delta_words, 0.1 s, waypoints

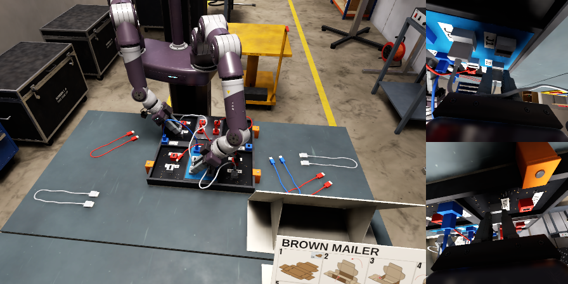R -157 770 893, 61 79 -9, 13 2 99, 23. L -63 753 657, -65 76 6, -10 -1 -99, 23. Base. Camera 837, 0 69 72, 100 0 0

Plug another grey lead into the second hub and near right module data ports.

R right 1 down 5 tipleft 1 close 23 L left 1 down 6 tipright 1 close 22 B500500500
